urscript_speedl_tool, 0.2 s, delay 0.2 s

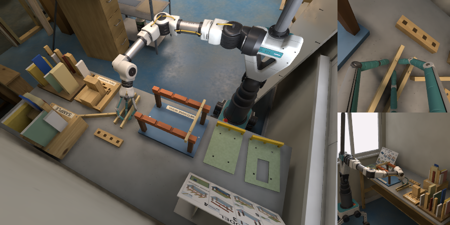R -297 902 523, -19 86 -48, -93 0 37, 30, tips 0 -21 199, 18 10 199, -18 11 199. Base. Camera 927, -4 85 52, 100 5 0

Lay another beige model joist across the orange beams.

speedl(in_tool([0.000, 0.000, 0.000, 0.00, 0.00, 0.00]), a=5)
rq_move(219)
set_thumb([0.000, 0.015, 0.000])
set_index([-0.016, -0.007, 0.000])
set_middle([0.014, -0.009, 0.000])
set_base([0.000, 0.000, 0.00])
